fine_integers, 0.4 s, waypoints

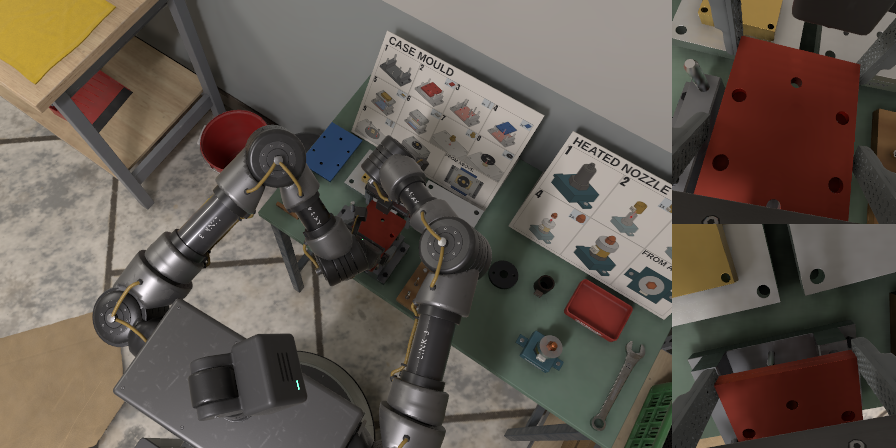R 580 -2 107, -3 0 -100, -8 -100 0, 101. L 499 5 108, 62 -5 -79, -8 -100 -1, 110. Base. Camera 82 -179 1347, 30 20 -93, 51 -86 -2
57961,-226,10715,31374,-1245,-533,10140,49905,459,10823,29471,-1207,10183,11000,0,0,0

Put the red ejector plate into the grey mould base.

57953,-197,10803,31416,-1276,-527,9134,43177,1034,10711,30461,-1236,6814,11000,0,0,-2
